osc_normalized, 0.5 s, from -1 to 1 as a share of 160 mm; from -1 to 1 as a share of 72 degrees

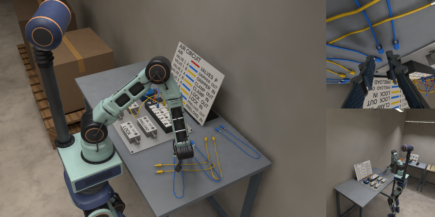R 428 -67 47, 38 60 -71, -84 54 1, 27. Base. Camera -199 -984 1161, 39 69 -61, 88 -48 1

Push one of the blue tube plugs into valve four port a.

[0.058, 0.092, -0.195, 0.049, -0.026, -0.002, 0.61, 0.000, 0.000, 0.000]
